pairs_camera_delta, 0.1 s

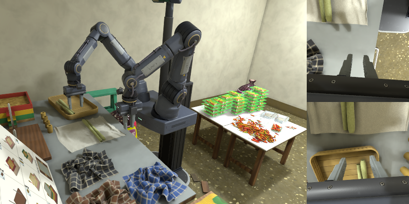R -443 22 1232, -7 92 39, -76 20 -62, 54. L -116 112 1018, -7 92 39, 83 -16 54, 24. Base. Camera 1390, 7 -92 -39

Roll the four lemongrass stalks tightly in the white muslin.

R: position x=-28 y=-13 z=+27 rotation rx=+0.0 ry=-0.2 rz=-0.2 | L: position x=+0 y=+0 z=+0 | base forward=+0 left=+0 turn_left=+0.0
